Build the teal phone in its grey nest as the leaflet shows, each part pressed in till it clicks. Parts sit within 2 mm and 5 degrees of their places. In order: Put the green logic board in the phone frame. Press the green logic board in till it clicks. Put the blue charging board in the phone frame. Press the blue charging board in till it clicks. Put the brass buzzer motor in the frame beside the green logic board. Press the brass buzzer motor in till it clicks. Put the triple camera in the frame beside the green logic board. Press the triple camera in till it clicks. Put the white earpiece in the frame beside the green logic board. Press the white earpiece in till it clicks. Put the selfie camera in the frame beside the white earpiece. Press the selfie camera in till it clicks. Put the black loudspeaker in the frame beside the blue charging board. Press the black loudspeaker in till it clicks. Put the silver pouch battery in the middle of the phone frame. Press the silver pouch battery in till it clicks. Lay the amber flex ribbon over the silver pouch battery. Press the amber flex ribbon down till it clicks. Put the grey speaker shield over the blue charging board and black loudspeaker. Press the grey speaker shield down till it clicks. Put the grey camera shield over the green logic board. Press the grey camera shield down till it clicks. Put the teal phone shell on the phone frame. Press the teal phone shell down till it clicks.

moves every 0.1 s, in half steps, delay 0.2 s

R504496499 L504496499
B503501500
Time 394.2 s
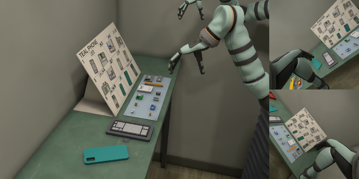C530 R567593563500600500401500511081t513490603i518589604m503590605e633598595 L546605454500600500599500489081t513510603i518411604m503410605e612617432

B511505500
B522510499
R489500493 L491504492 B532515499
B541520499
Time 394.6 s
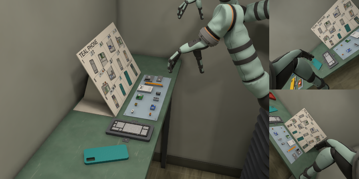C530 R564593562499600499401500511081t513490603i518589604m503590605e628598593 L543604453499600500599501489081t513510603i518411604m503410605e606617431

B548523499
B554525499
R502498499 B557527499
B558527499
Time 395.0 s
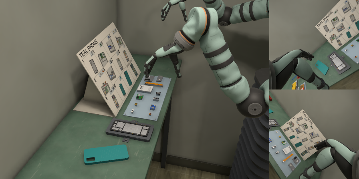C530 R544593555500600500401500511081t513490603i518589604m503590605e613598588 L522605446500600500599500489081t513510603i518411604m503410605e591617425

B557526499
B554525499
B549523499
B543520499
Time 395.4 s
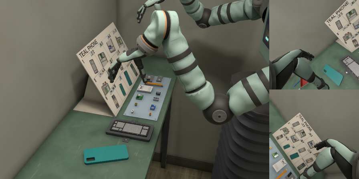C530 R518593547500600500401500511081t513490603i518589604m503590605e588598580 L496605438500600500599500489081t513510603i518411604m503410605e565617417

B534516499
B524511499
B513506500
hold
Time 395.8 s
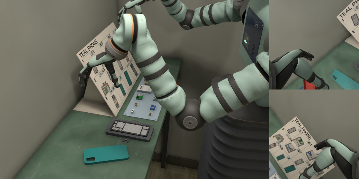C530 R499594541501600500401501512081t513490603i518589604m503590605e569598574 L477606432501600500599499488081t513510603i518411604m503410605e545617411

hold
hold
hold
hold
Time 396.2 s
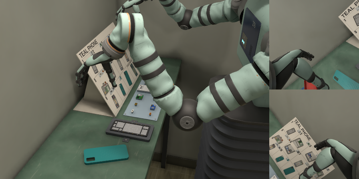C530 R499593541500600500401500512081t513490603i518589604m503590605e565598573 L477605432500600500599500488081t513510603i518411604m503410605e542618410

hold
hold
hold
L506494500
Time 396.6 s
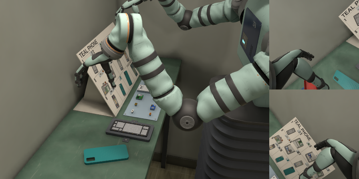C530 R498594541500600500401500512081t513490603i518589604m503590605e565599572 L475605431500600500599500488081t513510603i518411604m503410605e541617410

hold
hold
Ri498500500m500490501 L501498497
Ri497500500m500463490
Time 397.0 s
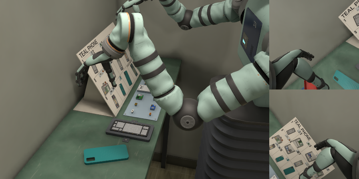C530 R499593541500600500401500512081t513490603i518589604m503590605e565598572 L476605432500600500599500488081t513510603i518411604m503410605e541617410

Ri496500500m501450470
Ri496500500m502460461
Ri498500500m502480468
Ri499500500
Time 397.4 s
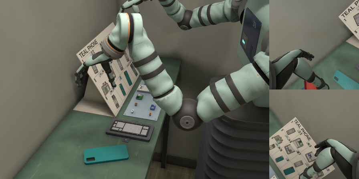C530 R498593541500600500401500512066t513490603i515589604m504547589e565598572 L476605431500600500599500488081t513510603i518411604m503410605e541617410

Rm500498494
Rm500500496
R504508494t500505501i500495501m500500497
R509530489500502500500t500509500i500490498
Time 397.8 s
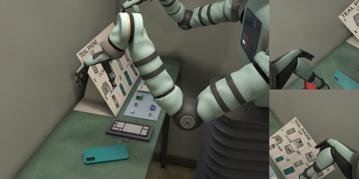C530 R498593541500600500401500512061t513489603i513589604m505536564e565598572 L476605432500600500599500488081t513510603i518411604m503410605e541617410

R513554483500504500500t500511496i500489496
R517574475500506500500t500513489i500488488e526562476
R520586472500506500500t500512487i500489488e532572470
R520592472500506500500t500511490i500490491e538570470
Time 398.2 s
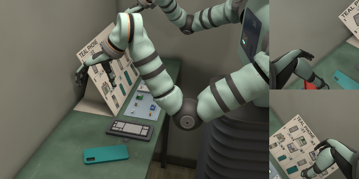C530 R500605538500600500401500515042t513502601i513575600m505536562e569607570 L476605432500600500599500488081t513510603i518411604m503410605e541617410

R519594470500506500500t501511494i501491496
R519594470500508500500t500507499m500500499
R520594472502508499500t500502499i500499500m499500500
R520594472500506500500t500504499i500495499m500500499
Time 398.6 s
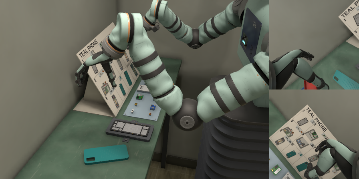C530 R504624532500600499402500519024t513514591i514564591m505536562e576619565 L476605431500600500599500488081t513510603i518411604m503410605e541617410

R520594472501506502500t501517494i502483493m500500498
R519594475501506502500t500501500i500499500m501500500
R516590478500506500500t501507498i501493498m500500499
R513582481t500492502i498509503m500500502
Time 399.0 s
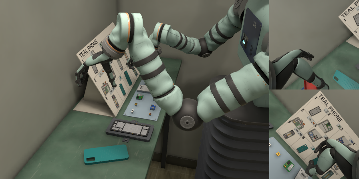C530 R508645526500600500403500524010t514523589i515554588m505536561e586628561 L476605431500600500599500488081t513510603i518411604m503410605e541617410

R510568486500502500500
R508548493
R505528496
R502510499
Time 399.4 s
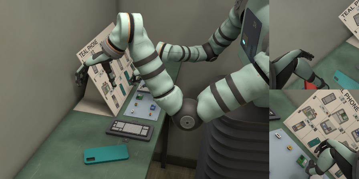C530 R510664523500600500404500527018t514518590i514561591m505536563e593633558 L476605431500600500599500488081t513510603i518411604m503410605e541617410

R502500499
hold
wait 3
R502494499
hold
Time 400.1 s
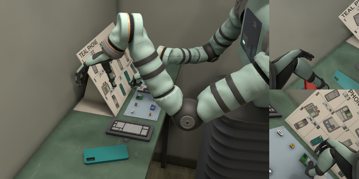C530 R510665523500600500404500527020t514517590i514562591m505536563e594633558 L476605431500600500599500488081t513510603i518411604m503410605e541617410

hold
hold
R502516499500502500500e501496502
R504536499e503498501
R503538497
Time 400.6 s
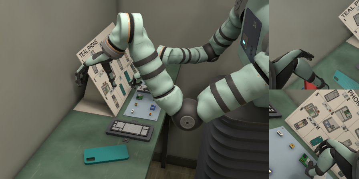C530 R510665523500600500404500527020t514517590i514562591m505536563e594633558 L476605431500600500599500488081t513510603i518411604m503410605e541617410

R501530497
R502516499
hold
hold
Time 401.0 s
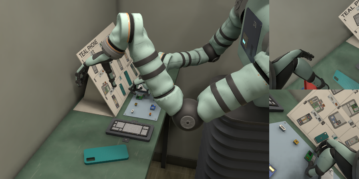C530 R510673522500600500404500528020t514517590i514562591m505536563e595633558 L476605431500600500599500488081t513510603i518411604m503410605e541617410

Rt500502500i500498500
Rt500505500i500496500
hold
Ri501496500
Rt501502500i501496500
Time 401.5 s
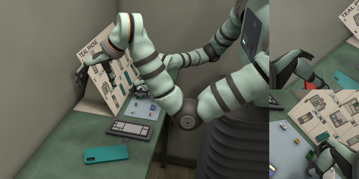C530 R510674522500600500404500527015t514520590i514559591m505536563e595633558 L476605431500600500599500488081t513510603i518411604m503410605e541617410

Rt500498500i500499500
Rt500501499i500497499m500500498
Rt500504498i500496498m500500497
R502496499t501506498i501494498
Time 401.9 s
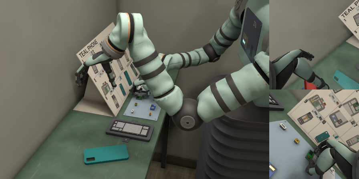C530 R510674522500600500404500527014t514520590i514557591m505536563e595633558 L476605431500600500599500488081t513510603i518411604m503410605e541617410

R502484499i501493498m500500497
R500470494m500500497
R492460477t500506498
R486458458m500500497
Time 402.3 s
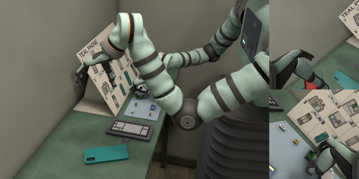C530 R510672522500600500404500527014t515520590i514557592m505537559e595633558 L476605431500600500599500488081t513510603i518411604m503410605e541617410

R478468434
R469482415e448506440
R467492408m500500498e446502434
R467494408e448498429
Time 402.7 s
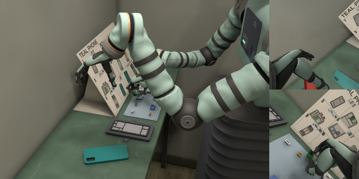C530 R506665511500600500404500528014t515520591i514557592m505537556e589634551 L476605432500600500599500488081t513510603i518411604m503410605e541617410

R469496407e450490433
R469496407t499506498m500501498e441476444
R469496409e441472444
R469498413e449472437
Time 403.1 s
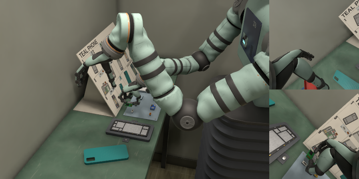C530 R498665491501600500404501528014t515520591i514557592m505537554e577634536 L476605431500600500599500488081t513510603i518411604m503410605e541617410

R472508423e461474439
R478518436
R489524461499500503500
R497524486
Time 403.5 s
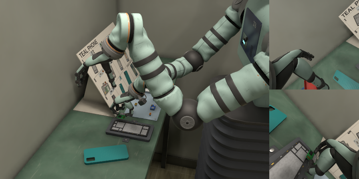C530 R491666473501600501404501528014t514521591i514557592m505538553e566628522 L476605431500600500599500488081t513510603i518411604m503410605e541617410

R500514500
hold
R503498501
R503498501
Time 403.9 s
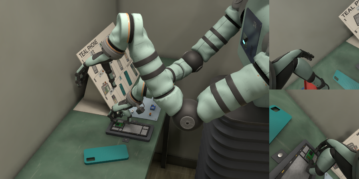C530 R490671469500600500404500528014t514521591i514557592m505538553e564626517 L476605431500600500599500488081t513510603i518411604m503410605e541617410

hold
hold
hold
R503498503
hold
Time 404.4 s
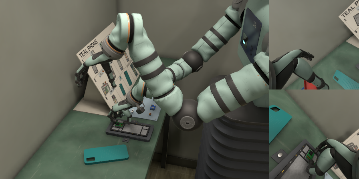C530 R490671469500600500404500528014t514521591i514557592m505538553e564626518 L476605431500600500599500488081t513510603i518411604m503410605e541617410

hold
hold
R503500501
R503502501
R503502501
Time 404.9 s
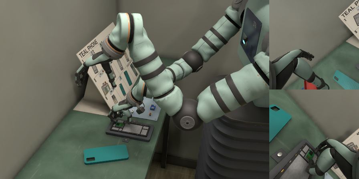C530 R490671469500600500404500528014t514521591i514557592m505538553e565626518 L476605431500600500599500488081t513510603i518411604m503410605e541617410

R503502501t500504499i501495498
Rt500501499i500498499
R503498501t500499500i500501500
Rt500498500i500502500
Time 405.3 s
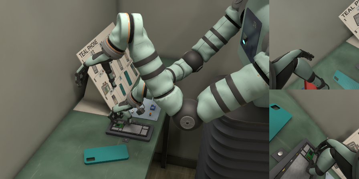C530 R490672469500600500404500528014t514520591i514557592m505538553e565626518 L476605431500600500599500488081t513510603i518411604m503410605e541617410

Rt500497500i500503500
Rt500497500i500504500m500499503
Rm500499506
Rm500498506
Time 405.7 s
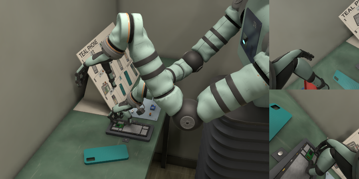C530 R490672470500600500404500528018t514518591i514560592m505537553e565626518 L476605431500600500599500488081t513510603i518411604m503410605e541617410

Rm500500505
R503492501m500500504
R504488501m500501503
R512486498497500491500
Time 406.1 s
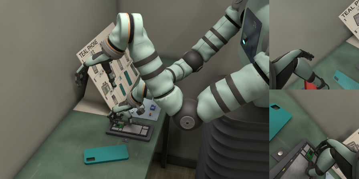C530 R490672470500600500404500528019t514517591i514562592m505536559e565626518 L476605431500600500599500488081t513510603i518411604m503410605e541617410

R521488493493500479500
R525492492494500477500m500500501
R525498492495500480500
R516500497496502489500
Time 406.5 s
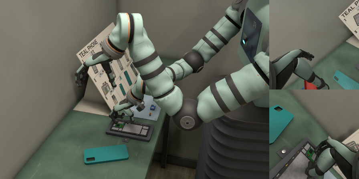C530 R493670468510599497404510527020t514517591i514562592m505537562e565627517 L476605431500600500599500488081t513510603i518411604m503410605e541617410

hold
R503496501500500500500
hold
R502498499
R502506499
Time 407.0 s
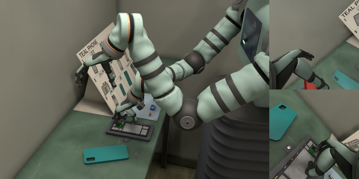C530 R496671468517598495406517528020t514517591i514562592m505537562e566627515 L476605431500600500599500488081t513510603i518411604m503410605e541617410

R503516501
R503520501
R504526501
R506528500i499502503
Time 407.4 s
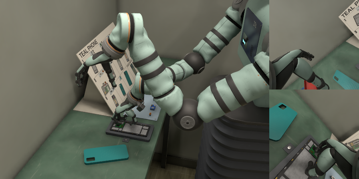C530 R496672468516599495405517528019t514517591i514560590m505537562e566627515 L476605431500600500599500488081t513510603i518411604m503410605e541617410

R506528500i499503505
Ri498505507
hold
Ri498507509
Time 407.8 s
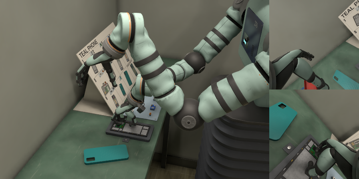C530 R495673468514599495405515528018t514517591i515558587m505537562e566627515 L476605431500600500599500488081t513510603i518411604m503410605e541617410

R509522501i498508509
Ri497509510
Ri497510509
R507522502i497511509
R507502502500500494500e492494509
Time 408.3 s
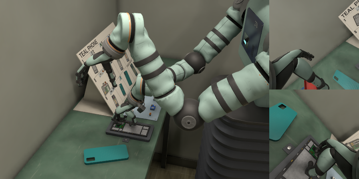C530 R495672467513599495405514528018t514517591i514558589m505537562e566627515 L476605431500600500599500488081t513510603i518411604m503410605e541617410

R511478507501500496500t500503500i499502505e492496520
R525462532502500499500i500498499e514514535
R544454555501500504500t500505499i502490494m500500498
R560466571503500508500t501507498i502489494m500500497e549532570
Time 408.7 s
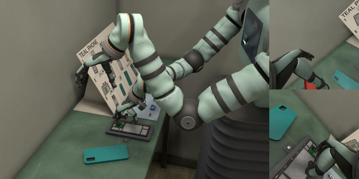C530 R497669468514599496405514528020t514518591i513564596m505537562e565626517 L475605431500600500599500488081t513510603i518411604m503410605e541617410

R571484579503500509500t500501500i500498499m500500501e551524588
R572496581503498509500t500498500i500501500m500500501e565524581
R567500581504498507500t500498501i499504501m500500502e575522572
R561500574504500507500e567514568
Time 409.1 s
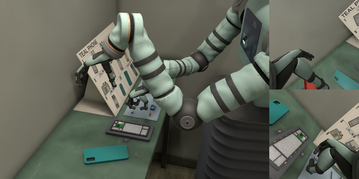C530 R509663484507600498404508528010t514523590i515555591m505536561e575633532 L476605431500600500599500488081t513510603i518411604m503410605e541617410

R554500566504500507500e559506562
R541502547e543500547
R527502529501500502500e527496531
R515502514e513498514
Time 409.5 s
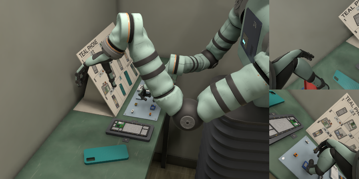C530 R521664499502600500404502527013t514521591i514557591m505536562e590636547 L476605431500600500599500488081t513510603i518411604m503410605e541617410

Re501500504
R502498499
hold
hold
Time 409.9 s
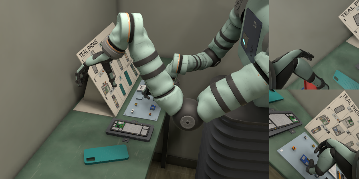C530 R524665502501600500404501527013t514521591i514558591m505537562e594636551 L476605431500600500599500488081t513510603i518411604m503410605e541617410

hold
R504518499501502502500
R504538499
R502542499501500502500
R502534499
